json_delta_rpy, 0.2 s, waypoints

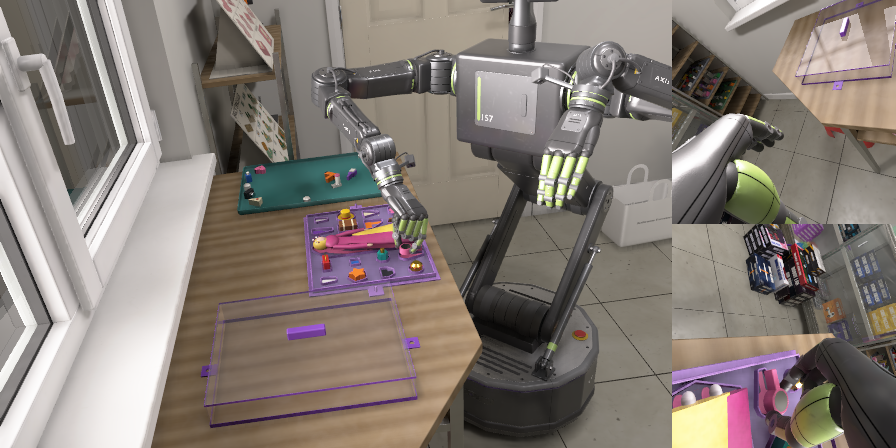R 497 -27 36, 30 -2 -95, 6 100 -1, 12, tips 15 29 124, 15 66 125, 7 45 63, -10 42 56, -22 41 51. L 454 289 241, 0 0 -100, -100 0 0, 96, tips 15 12 123, 21 -106 124, 4 -106 125, -13 -107 122, -28 -104 102. Base. Camera 1428 668 762, -62 -61 -49, -65 75 -11

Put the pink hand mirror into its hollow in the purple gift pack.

{"right": {"position": {"x": -0.5, "y": -0.3, "z": -5.3}, "rotation": {"roll": 0.0, "pitch": 0.1, "yaw": 0.4}, "grip": 0.00, "thumb": {"thumb_x": 1.0, "thumb_y": 9.6, "thumb_z": -2.4}, "index": {"index_x": 1.5, "index_y": -10.8, "index_z": -2.7}, "middle": {"middle_x": 0.0, "middle_y": 0.0, "middle_z": -0.1}, "ring": {"ring_x": -0.1, "ring_y": -0.5, "ring_z": 0.5}, "little": {"little_x": 0.3, "little_y": 0.0, "little_z": 0.0}}, "left": {"position": {"x": 0.0, "y": -0.3, "z": 0.0}, "rotation": {"roll": 0.1, "pitch": 0.0, "yaw": 0.0}}, "base": {"forward": 0.0, "left": 0.3, "turn_left": 0.0}}
